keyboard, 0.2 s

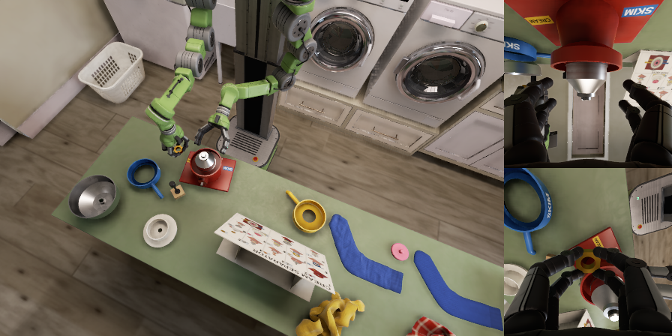R -293 923 527, 0 100 -1, 65 0 76, 13, tips 19 -13 144, 18 15 145, -18 14 145, -18 -14 144. L -155 925 544, -33 39 -86, 93 0 -36, 104, tips 18 60 146, 18 -60 146, -18 -60 147, -18 60 147. Base. Camera 1080, 3 90 43, 100 -3 0

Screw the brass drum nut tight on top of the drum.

R> d14 r14 s7 q9 x13 L> d2 f2 w9 k4 j2
